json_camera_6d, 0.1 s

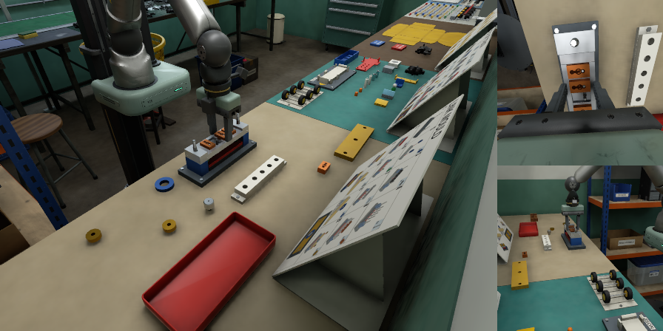R -76 -89 800, 0 78 63, 78 39 -49, 46. Camera 516, 0 -78 -63
{"arm": {"position": [-0.076, -0.089, 0.800], "rotation": [0.620, -0.494, 0.609, 0.784, 0.387, -0.485], "gripper": 0.046}}

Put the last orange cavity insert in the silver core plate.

{"arm": {"position": [-0.076, -0.090, 0.799], "rotation": [0.620, -0.495, 0.609, 0.784, 0.387, -0.485], "gripper": 0.046}}
